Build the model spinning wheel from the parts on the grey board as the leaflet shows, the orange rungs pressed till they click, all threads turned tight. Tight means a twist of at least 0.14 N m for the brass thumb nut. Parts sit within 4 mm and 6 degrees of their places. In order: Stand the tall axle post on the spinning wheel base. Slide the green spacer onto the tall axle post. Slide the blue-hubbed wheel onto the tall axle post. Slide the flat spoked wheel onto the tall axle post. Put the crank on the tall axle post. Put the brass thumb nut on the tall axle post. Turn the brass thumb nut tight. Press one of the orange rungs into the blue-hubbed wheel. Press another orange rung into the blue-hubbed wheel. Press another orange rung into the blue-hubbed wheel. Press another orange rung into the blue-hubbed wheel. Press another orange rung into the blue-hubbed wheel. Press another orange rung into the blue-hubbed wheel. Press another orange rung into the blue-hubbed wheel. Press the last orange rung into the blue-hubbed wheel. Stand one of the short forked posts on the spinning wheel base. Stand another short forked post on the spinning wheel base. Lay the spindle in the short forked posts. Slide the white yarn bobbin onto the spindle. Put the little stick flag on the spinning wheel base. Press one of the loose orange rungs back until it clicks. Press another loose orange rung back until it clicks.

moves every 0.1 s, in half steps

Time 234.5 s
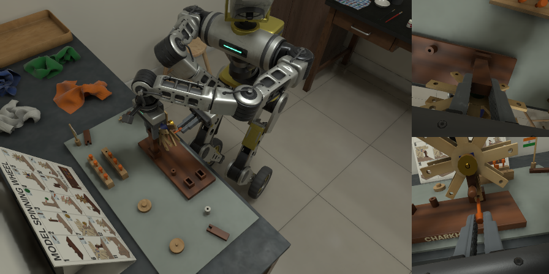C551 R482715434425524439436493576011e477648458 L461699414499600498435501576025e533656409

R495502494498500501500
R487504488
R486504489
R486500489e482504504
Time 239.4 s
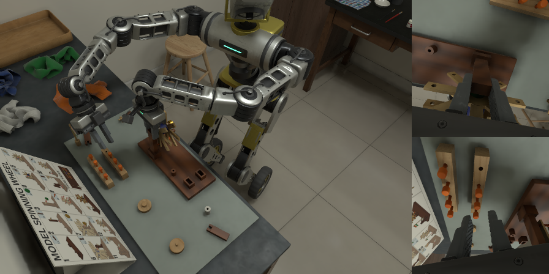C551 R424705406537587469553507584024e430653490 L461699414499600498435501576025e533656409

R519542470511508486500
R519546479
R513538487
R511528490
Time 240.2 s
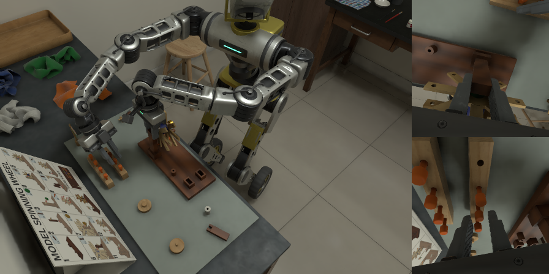C551 R430716400542586472556500583024e436661481 L461699414499600498435501576025e533656409

hold
hold
R499500498500500500476
hold
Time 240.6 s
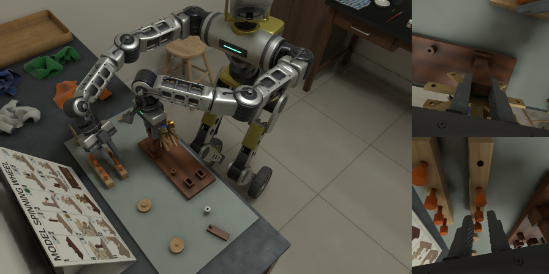C551 R430717400542586472557500582011e436661481 L461699414499600498435501576025e533656409

hold
hold
R500496500
R500476500
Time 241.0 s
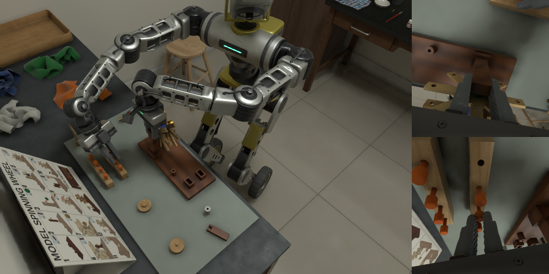C551 R430716400542586472557500583010e436661481 L461699414499600498435501576025e533656409

R498454501
R499444503
R499444507
R493440526
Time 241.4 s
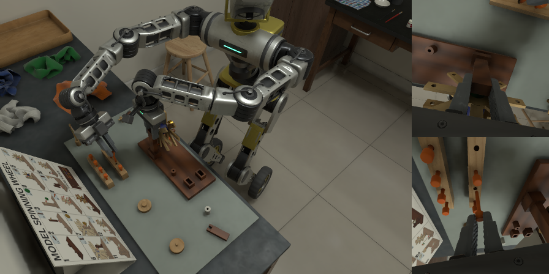C551 R430707400542586472557500582010e435655482 L461699414499600498435501576025e533656409

R487438549499500503500
R490444574496496506500
R496454587494492510500
R504470588489484523500
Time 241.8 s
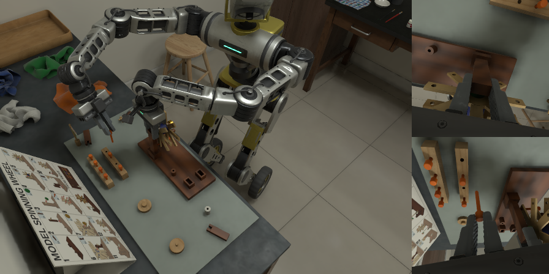C551 R428693415538587470554505584010e426646501 L461699414499600498435501576025e533656409

R513484580484476539500
R527494576480468550500
R540504572481462561500e496468594
R551512566483456569500
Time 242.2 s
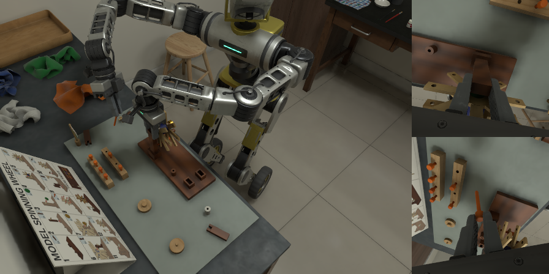C551 R432692432512592463529533590010e422639524 L461699414499600498435501576025e533656409

R562520556489454572500
R569526548496456573500
R575530538502460575500
R576532531507462572500
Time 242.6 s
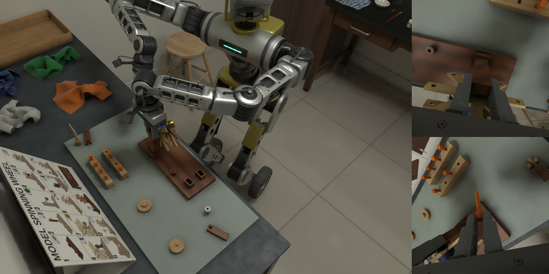C551 R444696441480588457484540590010e424633526 L461699414499600498435501576025e533656409

R576534522513466570500
R574536519515470566500
R572534511520474562500
R572534506523476560500
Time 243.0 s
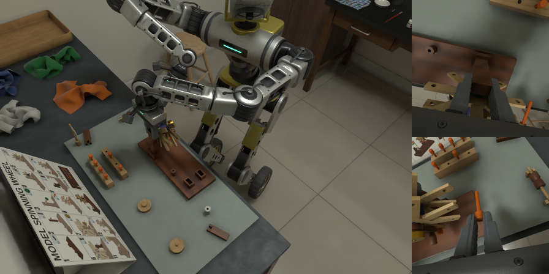C551 R462704446445571456445509583010e438625496 L461699414499600498435501576025e533656409

R570534501526480561500
R566534494530482563500
R548528485531486558500e640540401
R519518475530490550500
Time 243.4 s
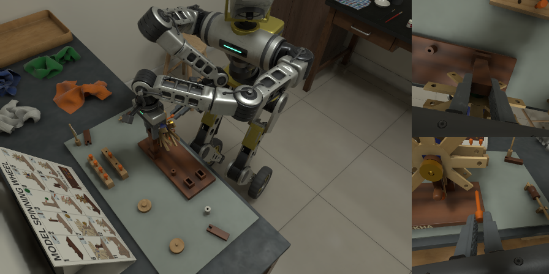C551 R476710445423549460441466573010e468631466 L461699414499600498435501576025e533656409

R496510475521494534500
R496506487510496515500
hold
R500500500
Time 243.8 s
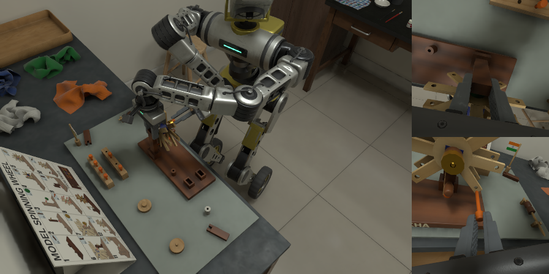C551 R476712442417540462445450567010e476634463 L461699414499600498435501576025e533656409

hold
R496498497
R492498493
R488498490
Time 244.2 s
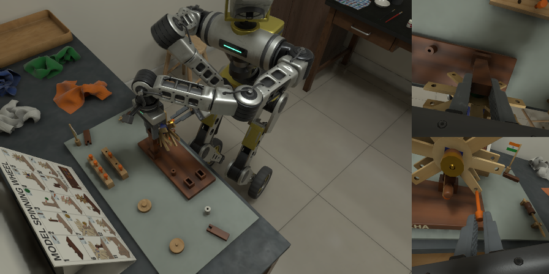C551 R475711441417541462445450567010e475633463 L461699414499600498435501576025e533656409

R487500488
R484500486499498498500
R476500479
R472498476500500500500
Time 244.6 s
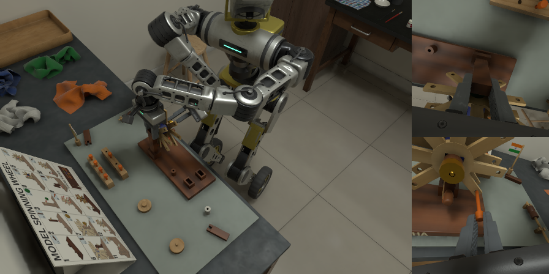C551 R472712439418542461444451566010e472632464 L461699414499600498434500575025e533656409

R471498474
R479500484
R485498487
R484498486
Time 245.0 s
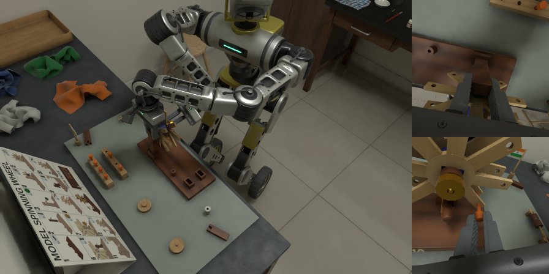C551 R467711435417541462444450567011e470631466 L461699414498600498435501576025e533656409

R479500484 L503506505
R478498482 L505506506
R483498484 L505506506
R487498488
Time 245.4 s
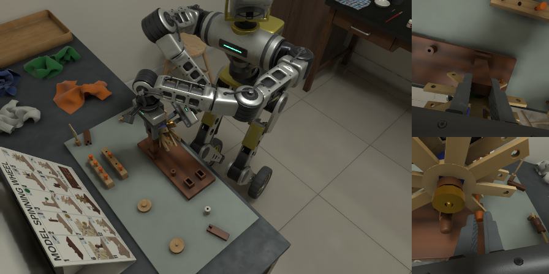C551 R464711432418542462444450566011e468631467 L461699414498600498434500575025e533656409

R498498496 L503506505503504496500
R504498504 L501506506
R508498507
R510500506
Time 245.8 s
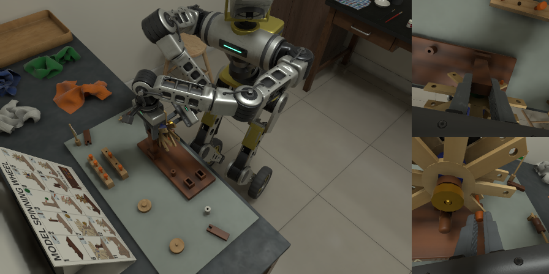C551 R465711433417541462444450567011e468631466 L461699414498600498435501576025e533656409

R506500504
L502506504
hold
hold
R504502503502500499513
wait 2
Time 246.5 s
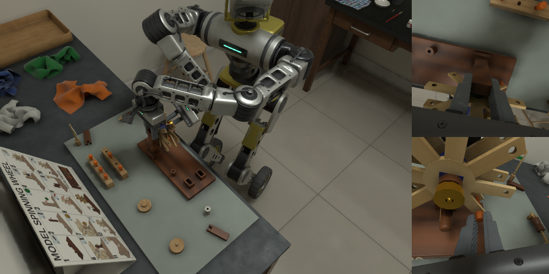C551 R465711433417541462445450567011e468631466 L461699414498600498435501576025e533656409

hold
hold
hold
hold
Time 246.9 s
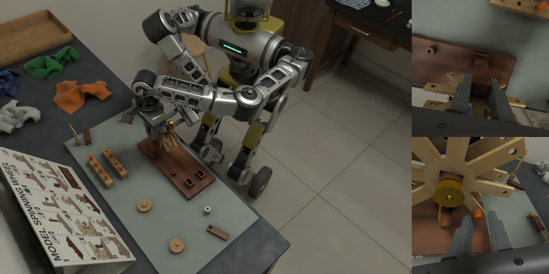C551 R466711433417541462444450567024e468631466 L461699414498600498435501576025e533656409

hold
R505494511501500502500
R515484530505498502500
R495482547511494504500
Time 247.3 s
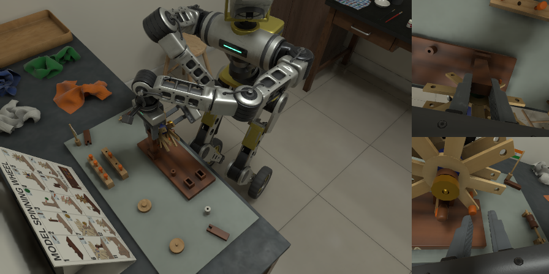C551 R467710436417541462444449565024e469630467 L461699414498600498435500576025e533656409

R444490557515492508500e469468531
R400498555518490509500e450464547
R381498544521490510500e436466559
R382496523521490507500e410480574
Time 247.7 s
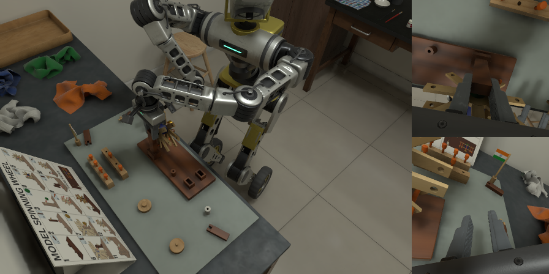C551 R446708448418541461444436552024e459623476 L461699414498600498435500576025e533656409

R394494502521486501500e380502600
R402494487521482494500e372518629
R413494470523472479500e392516655
R427490452525462465500e421512660
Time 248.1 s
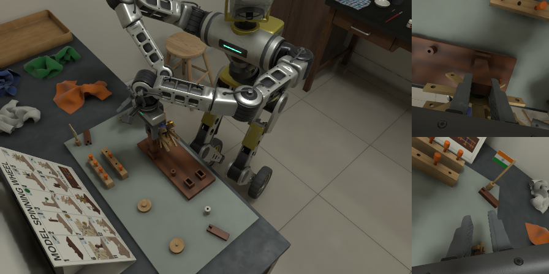C551 R426707443430556456430436530024e434625502 L461699414498600498435500576025e533656409

R447486439524456459500e446522634
R463488436521454456500e470524587
R479488437514456457500e487514540
R488486437510460462500e488520508
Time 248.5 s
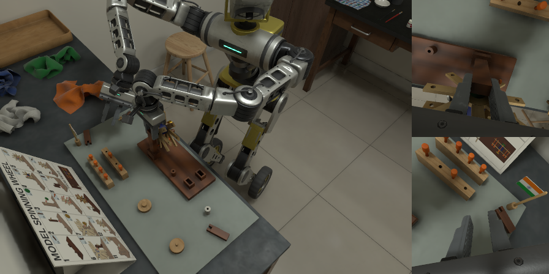C551 R419704430466579449409459497024e427628522 L461699414498600498435500576025e533656409

R495490437511462463500e481544489
R500494437510462462500e475568472
R507498438509460460500e479576454
R513514442508462462500e492570439
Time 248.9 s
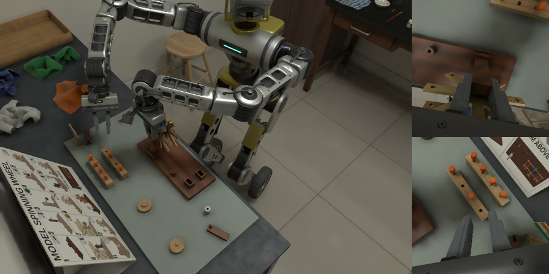C551 R419703417505587451406488469024e423641516 L461699414498600498435501576025e533656409

R520530445504466469500
R521542456501478479500
R515546468
R511540477
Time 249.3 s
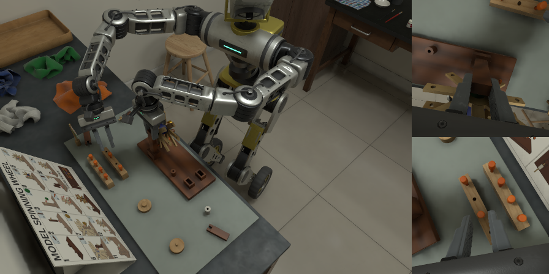C551 R422711409522586455410500457024e424652504 L461699414498600498435501576025e533656409

R507530483
R504522491
R502514495
hold
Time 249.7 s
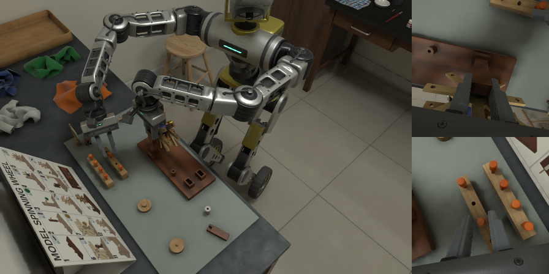C551 R424716406521586454410500457024e424654501 L461699414498600498435500576025e533656409

hold
hold
R500500500500500500476
hold
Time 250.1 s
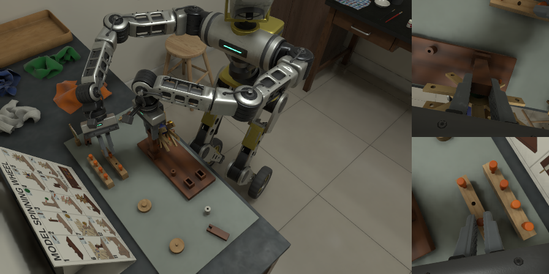C551 R424716406521586454410500457011e424654501 L461699414498600498435500576025e533656409

hold
hold
R500492500
R500470500
R500450500
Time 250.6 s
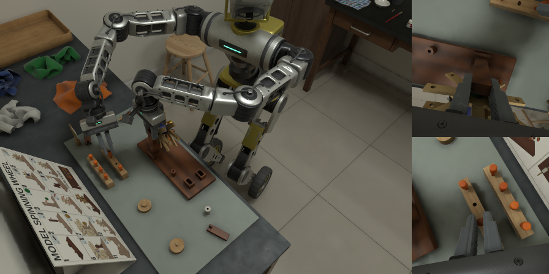C551 R424714406521586454410500457010e424653501 L461699414498600498435500576025e533656409

R500442500
R502438508
R509428527
R520420548e493452553
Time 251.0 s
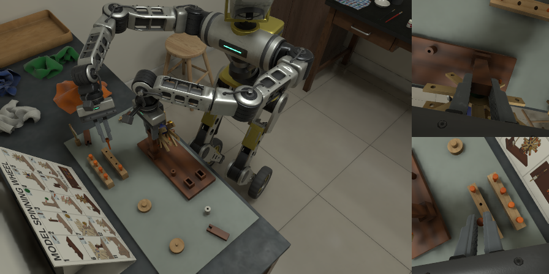C551 R425698410521586454410499457010e424647505 L461699414498600498435500576025e533656409

R533414566e494448572
R544414579500496504500
R551422584494486519500
R561432581487474533500
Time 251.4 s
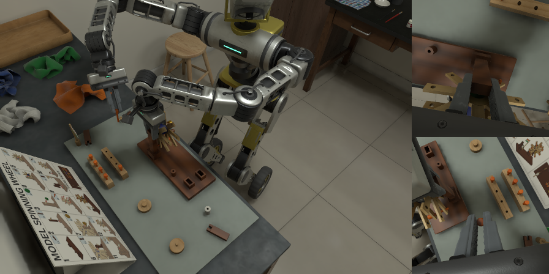C551 R435680427516586452413489452010e423637523 L461699414498600498435500576025e533656409

R569446575487464545500
R578458566488458555500
R583474555488456564500e517466538
R588490541492454569500e521454512
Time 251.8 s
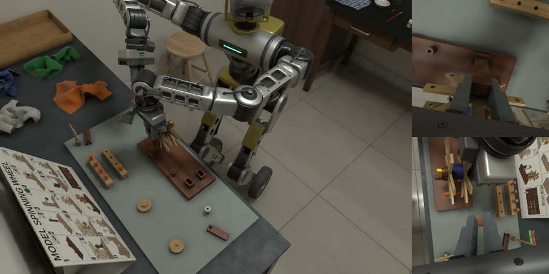C551 R451672440494583445444452432010e425631536 L461699414498600498435501576025e533656409

R590506529497454571500
R592520514503454572500
R592530501505458573500
R589540489509460572500
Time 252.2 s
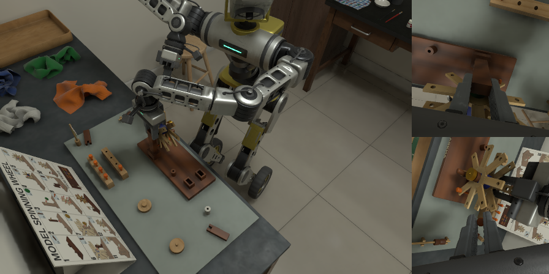C551 R471677442469574441500438422010e434617524 L461699414498600498435501576025e533656409

R586550475514464569500e585462330
R581556466518466567500e588514309
R579560456519470564500e608528323
R570560452521474563500
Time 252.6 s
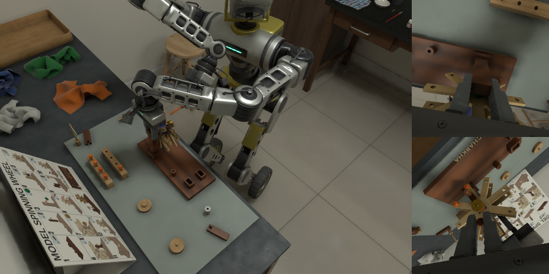C551 R486687436451563440541456420010e454615487 L461699414499600498435501576025e533656409

R558560446524476562500
R541554444526480556500
R513538446522484545500
R492522457516490532500e531526473
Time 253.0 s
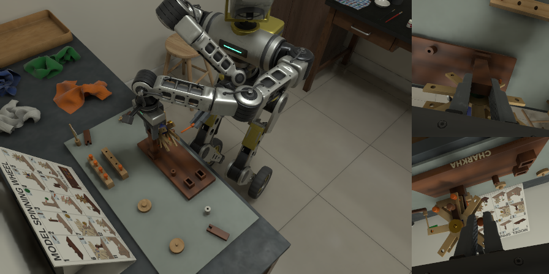C551 R494699423435549442565495424010e479621469 L461699414498600498435500576025e533656409

R488508477508494516500e504518487
R496502493
hold
hold
R494500496502502499500
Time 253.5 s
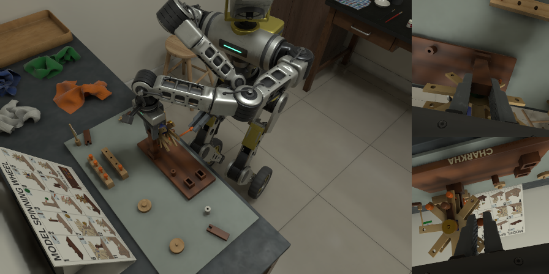C551 R493699421434547442566500425010e480623467 L461699414498600498435500576025e533656409

R489500492501504497500
R488500490
R488500490
R480498483
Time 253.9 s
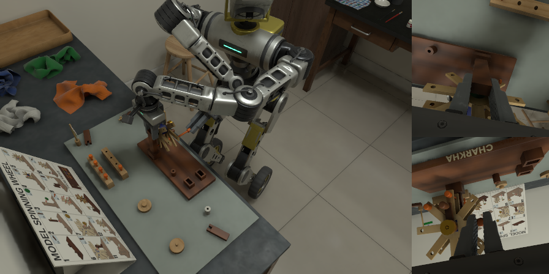C551 R491699419434548443565500424010e478623468 L461699414498600498435500576025e533656409

R475498477e474510502
R476498479e469518500
R480500483e475516499
R484502486e484512499
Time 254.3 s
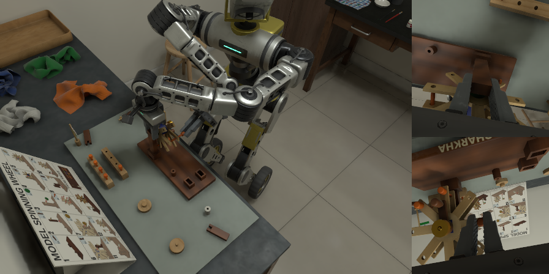C551 R486699415434548443565500424010e473625468 L461699414498600498435500576025e533656409

R485506487
R481506485 L503506505
R479502481 L504506507
R480500483 L506506508
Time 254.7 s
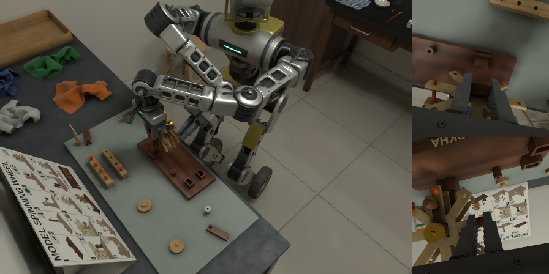C551 R483700412434549443565500424010e470627468 L461699414498600498435500576025e533656409

R480496483
R487496493 L505506506
R497498504 L503506505
R502498508
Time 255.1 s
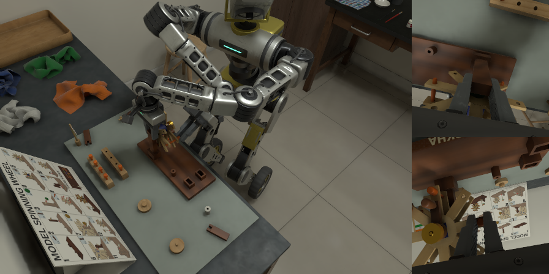C551 R483700411434549443565499424011e470627468 L461699414498600498435500576025e533657409

R504500509499502503500
R505500506
L502506504
hold
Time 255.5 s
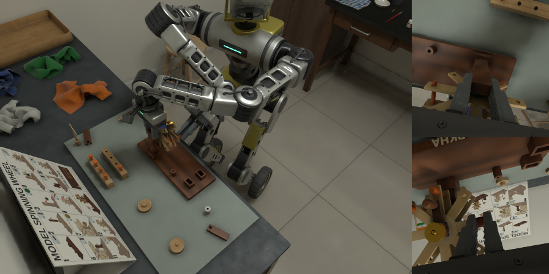C551 R484700412433548443565500424011e471627468 L461699414498600498434501575025e533657409

hold
R501500502500500500513
hold
hold
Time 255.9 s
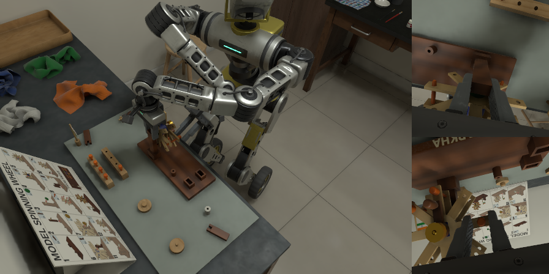C551 R484700413433548443565500424024e471627468 L461699414498600498434500575025e533657409

hold
R507494510503498496500
R521486532505496493500
R513488556512490487500
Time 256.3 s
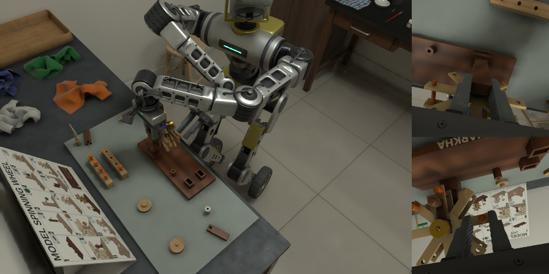C551 R486698416435551443566500425024e470625469 L461699414498600498434500575025e533657409

R485502577519484479500
R456514587524480472500
R437524585526478471500
R424526576524476472500
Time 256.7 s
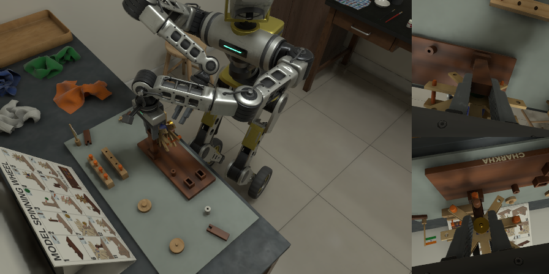C551 R478701433454570445576498435024e449621486 L461699414498600498434500575025e533657409

R413526564524476472500
R405522547521476476500
R396516525519476479500e421558656
R391508501513480487500e444576620
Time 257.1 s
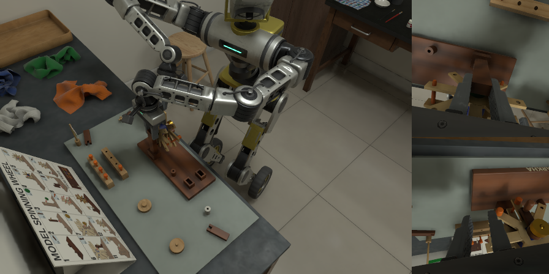C551 R458705443478584451586493449024e426630519 L461699414498600498434500575025e533656409

R386502481509484496500e470560573
R386498461506486504500e487528529
R394492444503488505500e496510493
R402490433501490506500e499506467
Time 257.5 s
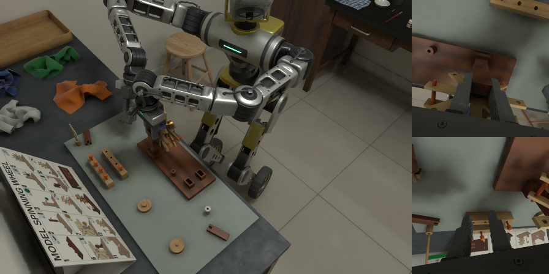C551 R435705435484587453590494458024e422638528 L461699414498600498434500575025e533656409

R407488426501492506500e502504450
R412492419501492506500e505506435
R419496413501492506500
R434508421501492506500
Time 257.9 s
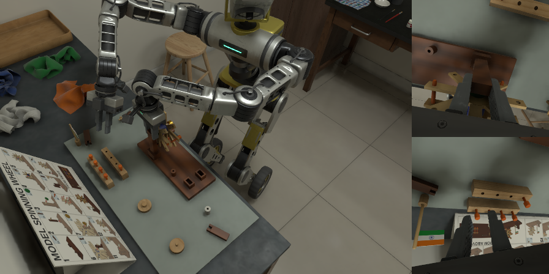C551 R418703421484587453593497463024e423640515 L461699414498600498434500575025e533656409

R453524434503494505500
R472538449502496504500
R485546461
R491544473
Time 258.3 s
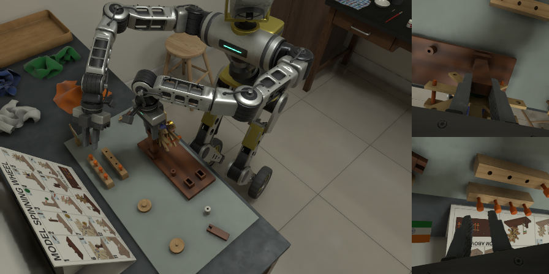C551 R408710407484587453594499466024e425647503 L461699414498600498434500575025e533656409

R495536480
R497524486
R498514492
R500506496
